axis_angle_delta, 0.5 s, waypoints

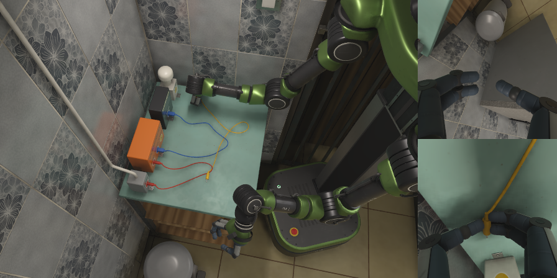R 533 -488 780, 10 -7 -99, 58 82 0, 5, tips 0 -13 128, 12 10 130, -12 10 130. L 599 224 952, 57 0 -82, -28 94 -20, 24, tips 0 21 130, 12 -20 130, -12 -20 130. Base. Camera 656 447 2156, -8 -46 -89, -98 22 -2

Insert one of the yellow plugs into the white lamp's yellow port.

right position: 0.3 -0.3 1.2; rotation: 0.51 -0.19 0.84 2.5; gripper: 0.0; thumb: 0.0 0.8 -0.4; index: 0.0 -0.6 -0.2; middle: 0.0 -0.7 -0.4
left position: 0.1 0.0 0.0; rotation: 0.29 0.85 0.44 0.3; gripper: 2.5; thumb: 0.0 0.0 0.0; index: 0.0 0.0 0.0; middle: 0.0 0.0 0.0
base: 0.0 0.0 0.0
